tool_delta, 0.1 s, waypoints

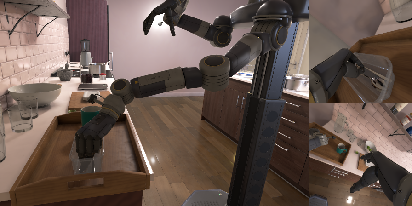R 21 -48 901, 0 100 0, -99 0 -11, 96, tips 15 -12 123, 21 106 124, 4 106 125, -13 107 122, -28 104 102. L -179 329 496, -9 97 -23, 45 25 86, 0, tips 15 -40 124, 16 -53 126, 6 -45 64, -10 -41 58, -22 -41 53. Camera 361, 2 28 96, 100 -5 0

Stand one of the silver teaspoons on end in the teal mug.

R501500500500500500500 L500497487500500500500t500497499i501504498m500501501r499499499l501501501
